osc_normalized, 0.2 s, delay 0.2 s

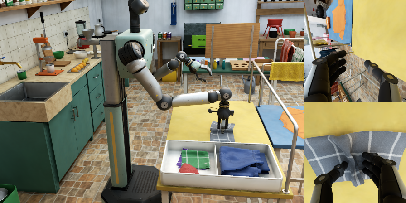R 610 -151 19, -1 0 -100, 4 100 0, 36, tips 0 -28 145, 23 26 147, 0 26 147, -23 26 147. L 503 237 234, 79 -1 -62, -62 1 -79, 45, tips 0 32 145, 23 -31 147, 0 -31 146, -23 -31 147. Base. Camera 504 -1806 869, -18 91 -37, 98 18 -4

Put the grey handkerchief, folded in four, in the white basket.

[0.004, -0.002, 0.011, 0.000, 0.000, 0.000, 0.43, 0.000, 0.000, 0.000, 0.000, 0.000, 0.000, 0.000, 0.000, 0.000, 0.000, 0.000, 0.000, 0.000, 0.000, 0.000, 0.000, 0.000, 0.000, 0.28, 0.000, 0.000, 0.000, 0.000, 0.000, 0.000, 0.000, 0.000, 0.000, 0.000, 0.000, 0.000, 0.000, 0.000, 0.000]
